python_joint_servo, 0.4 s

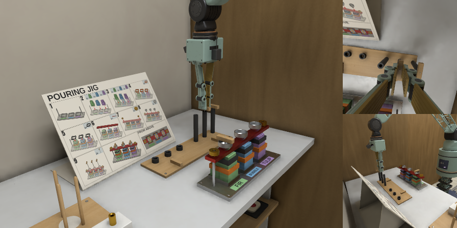R joints 7 50 82 0 48 -7, 931 -110 152, 0 0 -100, 0 -100 0, 12. Torso joints 156. Camera 323 697 456, 66 -68 -32, -72 -69 -3
arm.servo_j([0.120, 0.868, 1.430, -0.003, 0.841, -0.118])
arm.gripper.move(0.012)
torso.move(0.156)

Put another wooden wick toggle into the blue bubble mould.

arm.servo_j([0.120, 0.781, 1.377, -0.003, 0.983, -0.118])
arm.gripper.move(0.007)
